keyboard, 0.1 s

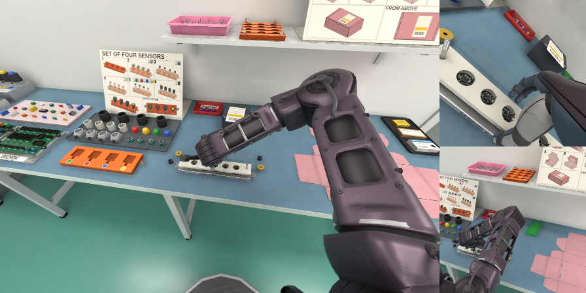R -19 484 377, 2 100 0, 14 0 99, 54, tips 12 6 105, 20 73 105, 5 73 105, -8 34 50, -18 33 45. Base. Head -12 46. Camera 523, 0 72 69, 100 0 0

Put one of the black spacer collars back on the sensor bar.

> r7 x2
